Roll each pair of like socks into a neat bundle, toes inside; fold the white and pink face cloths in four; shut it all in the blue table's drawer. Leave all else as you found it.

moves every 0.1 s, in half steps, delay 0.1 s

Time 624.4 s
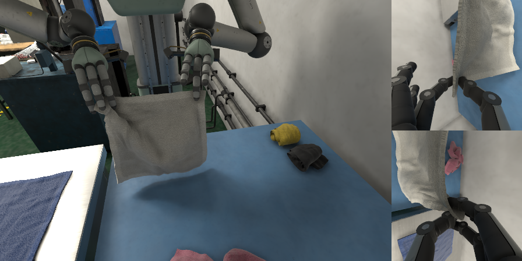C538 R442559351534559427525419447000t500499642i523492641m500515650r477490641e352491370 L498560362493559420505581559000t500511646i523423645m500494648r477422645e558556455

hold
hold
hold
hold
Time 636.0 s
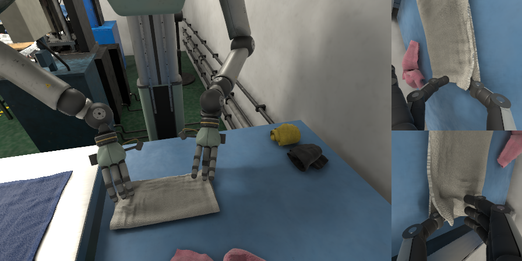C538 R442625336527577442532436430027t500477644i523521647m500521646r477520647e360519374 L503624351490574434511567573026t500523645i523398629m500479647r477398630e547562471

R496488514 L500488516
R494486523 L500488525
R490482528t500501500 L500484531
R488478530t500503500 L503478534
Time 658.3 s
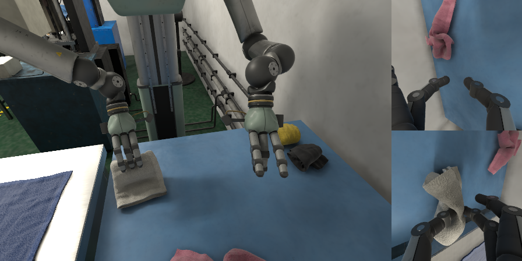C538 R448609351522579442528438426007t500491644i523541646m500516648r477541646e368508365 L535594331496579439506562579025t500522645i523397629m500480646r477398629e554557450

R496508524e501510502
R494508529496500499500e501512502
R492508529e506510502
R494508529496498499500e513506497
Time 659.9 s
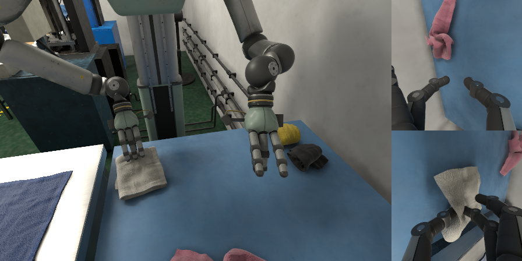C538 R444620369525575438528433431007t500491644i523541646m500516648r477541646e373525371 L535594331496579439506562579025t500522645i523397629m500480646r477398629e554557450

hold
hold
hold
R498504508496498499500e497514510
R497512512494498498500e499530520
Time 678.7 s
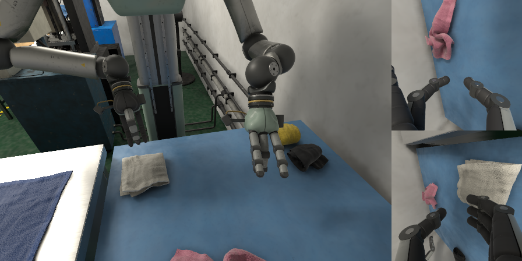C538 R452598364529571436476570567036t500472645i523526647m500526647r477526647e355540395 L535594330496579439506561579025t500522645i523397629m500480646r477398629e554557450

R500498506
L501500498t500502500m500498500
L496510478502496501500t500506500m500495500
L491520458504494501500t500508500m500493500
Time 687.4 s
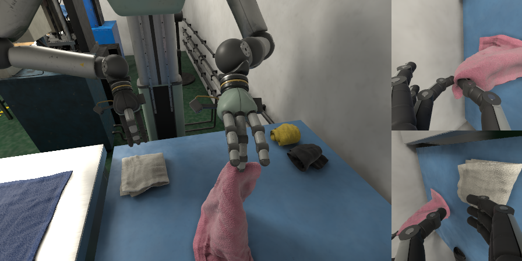C538 R452598365529571436476570567036t500472645i523526647m500526647r477526647e355540396 L517569317499557418500582557001t500509645i523422645m500491648r477423645e558553443

L488444530481504501500
L486446529481504501500
L486446529484504500500
L486446529484504500500
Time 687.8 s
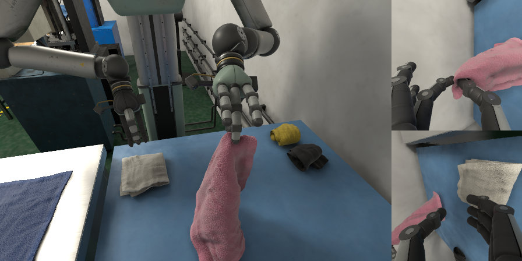C538 R452598365529571436476570567036t500472645i523526647m500526647r477526647e355540396 L514557323497546411501589546001t500509645i523422645m500491648r477423645e564551449

L488446530483502502500
L489458524485502500500t500475486
L494478513
hold
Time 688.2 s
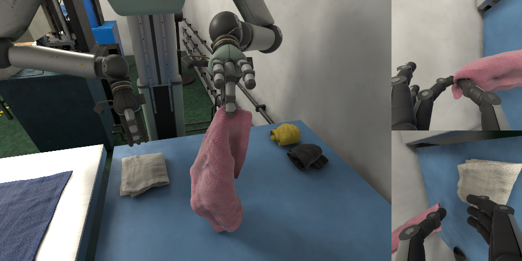C538 R452598365529571436476570567036t500472645i523526647m500526647r477526647e355540396 L512548327495538407502593538001t500509645i523422645m500491648r477423645e566550452

hold
hold
hold
hold
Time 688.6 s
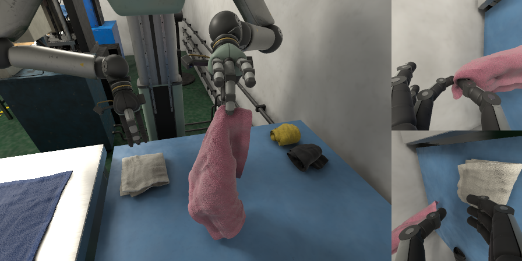C538 R452598365529571436476570567036t500472645i523526647m500526647r477526647e355540396 L512548327495538407502593538001t500509645i523422645m500491648r477423645e566550452

hold
L498500501
hold
hold
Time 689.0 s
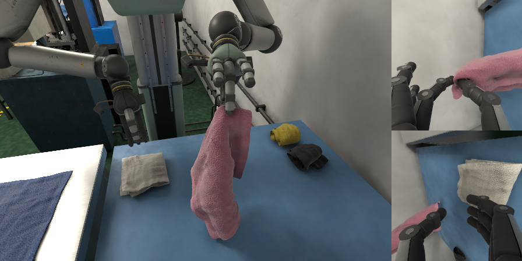C538 R452598365529571436476570567036t500472645i523526647m500526647r477526647e355540396 L512549327495538407502593538001t500509645i523422645m500491648r477423645e566551452

hold
hold
hold
hold
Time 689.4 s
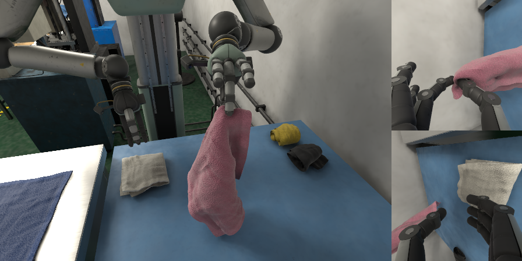C538 R452598365529571436476570567036t500472645i523526647m500526647r477526647e355540396 L512548327495538407502593538001t500509645i523422645m500491648r477423645e566551452

hold
hold
hold
hold
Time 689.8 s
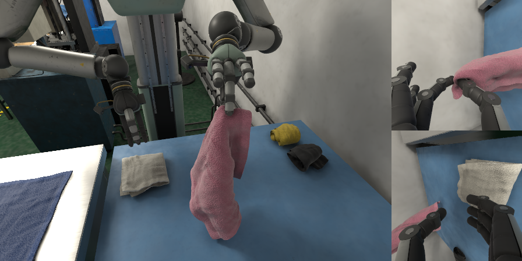C538 R452598365529571436476570567036t500472645i523526647m500526647r477526647e355540396 L512548327495538407502593538001t500509645i523422645m500491648r477423645e566551452

hold
hold
hold
hold
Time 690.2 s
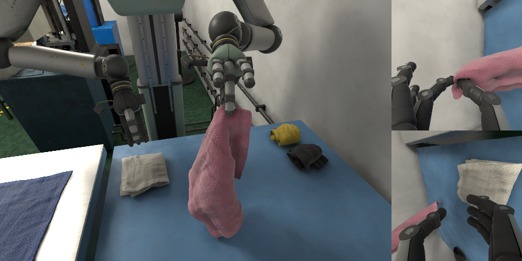C538 R452598365529571436476570567036t500472645i523526647m500526647r477526647e355540396 L512548327495538407502593538001t500509645i523422645m500491648r477423645e566551452

hold
hold
hold
hold
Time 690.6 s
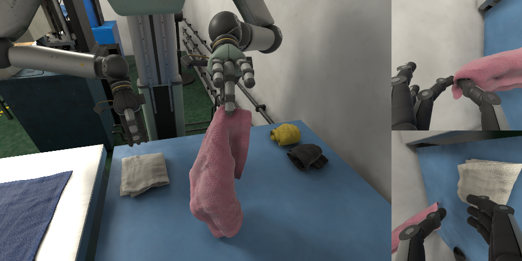C538 R452598365529571436476570567036t500472645i523526647m500526647r477526647e355540396 L512548327495538407502593538001t500509645i523422645m500491648r477423645e566551452

hold
hold
hold
hold
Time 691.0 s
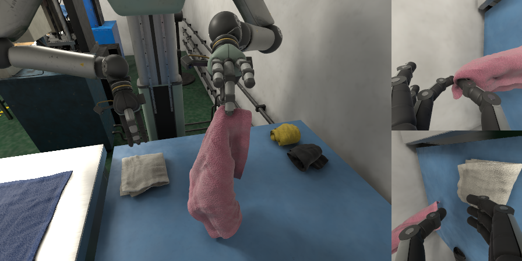C538 R452598365529571436476570567036t500472645i523526647m500526647r477526647e355540396 L512549327495538407502593538001t500509645i523422645m500491648r477423645e566551452

hold
hold
hold
hold
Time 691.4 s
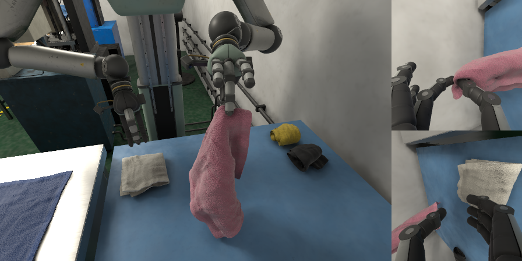C538 R452598365529571436476570567036t500472645i523526647m500526647r477526647e355540396 L512548327495538407502593538001t500509645i523422645m500491648r477423645e566551452

hold
hold
hold
hold
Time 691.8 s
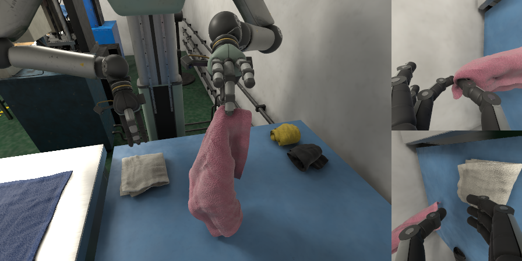C538 R452598365529571436476570567036t500472645i523526647m500526647r477526647e355540396 L512548327495538407502593538001t500509645i523422645m500491648r477423645e566551452

hold
hold
hold
hold
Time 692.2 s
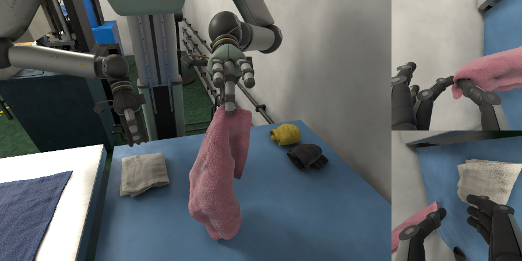C538 R452598365529571436476570567036t500472645i523526647m500526647r477526647e355540396 L512548327495538407502593538001t500509645i523422645m500491648r477423645e566551452

hold
hold
hold
hold
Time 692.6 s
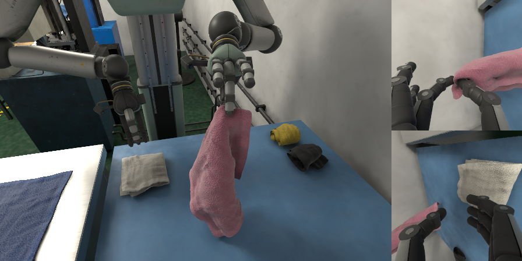C538 R452598365529571436476570567036t500472645i523526647m500526647r477526647e355540396 L512548327495538407502593538001t500509645i523422645m500491648r477423645e566551452

hold
hold
hold
hold
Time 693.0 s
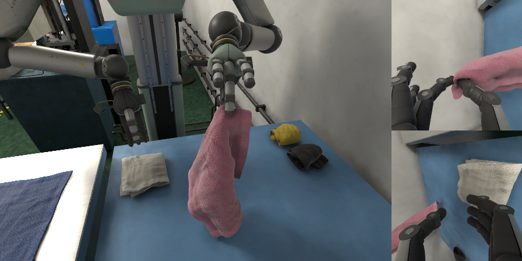C538 R452598365529571436476570567036t500472645i523526647m500526647r477526647e355540396 L512548327495538407502593538001t500509645i523422645m500491648r477423645e566551452

hold
L493484502498510501500
L484472504496518501500
L484468506496522501500
